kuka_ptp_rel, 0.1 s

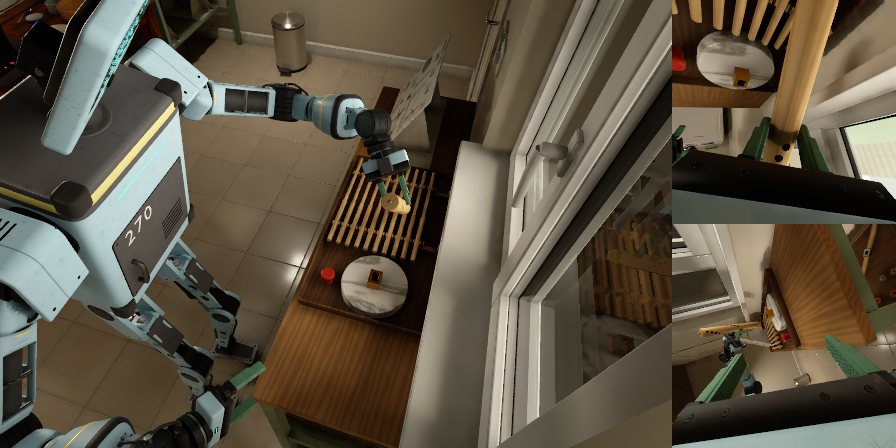R joints 4 41 4 115 -83 60 31, 404 -249 958, 42 83 -37, -17 -33 -93, 110. L joints 60 47 -39 89 87 -58 122, 599 243 1035, 48 -64 -60, 87 33 35, 37. Torso joints 495. Base. Camera 642 -460 1815, -17 60 -78, 96 27 -1

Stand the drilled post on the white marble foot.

L: PTP_REL {A1 -1.61, A2 -1.54, A3 1.62, A4 0.51, A5 2.90, A6 1.83, A7 0.63}
L: GRIP(1.0)
